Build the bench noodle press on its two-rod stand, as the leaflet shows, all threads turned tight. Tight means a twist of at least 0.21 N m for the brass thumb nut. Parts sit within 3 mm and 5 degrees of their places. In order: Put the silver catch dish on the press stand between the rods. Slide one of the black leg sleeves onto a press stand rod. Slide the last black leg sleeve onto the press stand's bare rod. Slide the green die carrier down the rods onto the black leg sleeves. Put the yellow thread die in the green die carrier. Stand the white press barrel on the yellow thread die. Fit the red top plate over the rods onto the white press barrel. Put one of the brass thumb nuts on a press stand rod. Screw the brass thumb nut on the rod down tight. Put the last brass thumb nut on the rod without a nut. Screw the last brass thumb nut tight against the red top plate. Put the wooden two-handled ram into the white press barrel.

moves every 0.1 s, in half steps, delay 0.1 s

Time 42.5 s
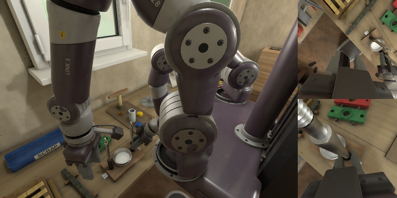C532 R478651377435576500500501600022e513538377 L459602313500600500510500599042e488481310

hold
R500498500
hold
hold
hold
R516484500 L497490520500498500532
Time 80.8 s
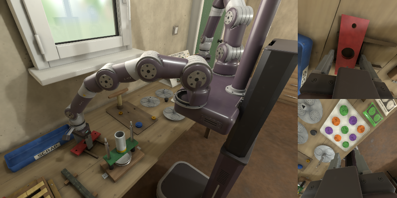C532 R593600499500600500598500518042e598480471 L413663388500600500589500455074e463557381

hold
hold
L501496502
hold
L503498501
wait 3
L502498499500500500460
L502498499500500500460
L502498499500500500460
hold
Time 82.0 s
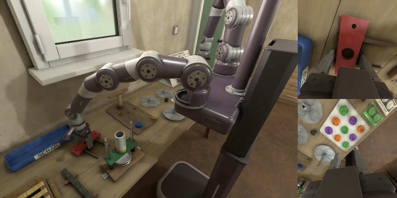C532 R593600499500600500598500518042e598480471 L413663388500600500589500455074e463557381

hold
L503496501500500500460
L503496501500500500490
L503496501500500500490
L502486499500500500490
L503466501
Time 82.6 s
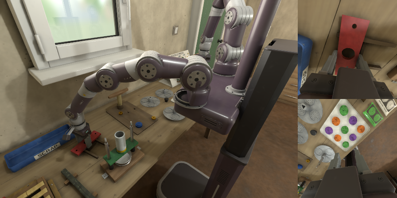C532 R592600499500600500598500518042e598480471 L413662388500600500589500455056e463556381

L510440497500504500500
L524416489500510500500
L533402481500514500500
L538394478500516500500
L544396477499516498500
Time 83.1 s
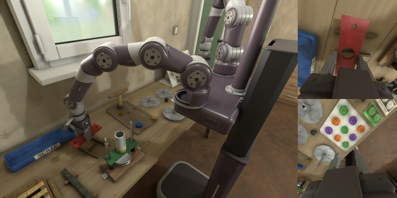C532 R593600499500600500598500518042e598480471 L418644385499600500586501448056e464538380

L550400474499516498500
L558406469501516497500
L567414464501516497500
L575424458499514498500
L583434455499510498500
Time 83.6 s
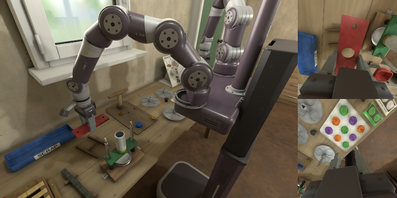C532 R593600499500600500598500518042e598480471 L434618376499600500576501435056e478506374

L588440452499508498500
L590446451499508498500
L591454450
L595464449501504497500
Re499500498 L595478449e549460472
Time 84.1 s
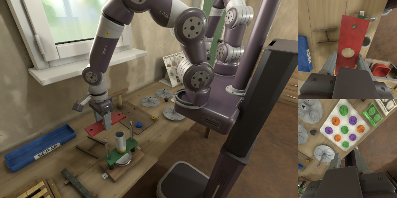C532 R593600499500600500598500518042e598480471 L455606365499600500573501431056e493492369

L591498450499500498500e540474473
L577510457499496498500
Re498498505 L558514469e515498487
L536510482
hold
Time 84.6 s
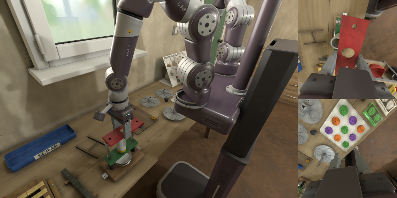C532 R593600498500600500598500518042e598480471 L475607355500600501573501432056e503486362

hold
hold
Re503508485 L489498509e507508508
L475496521
L467496530503498501500
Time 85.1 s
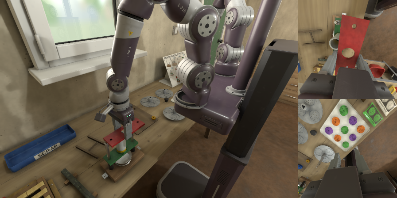C532 R593601499500600500598500518042e598480470 L474608355500600500573500432056e503487362

L463496532
L471502526
L482504517
L493508508
L498510501
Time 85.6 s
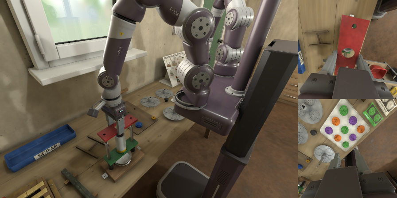C532 R593600499500600500598500518042e598480469 L466608362500600501574501433056e499489365

L502512499
L502514499
L502514499
L502512499
hold
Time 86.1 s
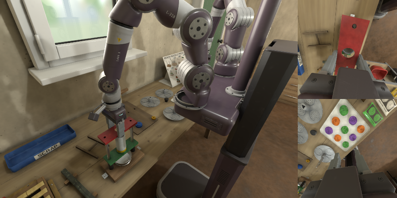C532 R593600499500600500598500518042e598480469 L466613362500600501574501433056e496492365

hold
hold
L500508500
L500516500
L502518499
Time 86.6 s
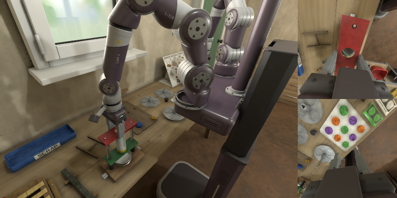C532 R593600499500600500598500518042e598480469 L466615362500600501574501433056e494494365

L502514499
L502512499
L500510500
hold
hold
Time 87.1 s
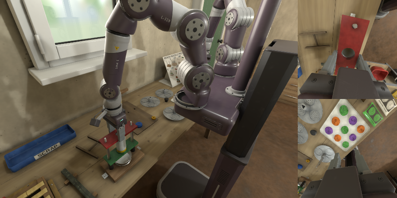C532 R593600499500600500598500518042e598480469 L466618362500600501574501433056e492496365

L502500499
hold
L502502499500500500516
hold
hold
hold
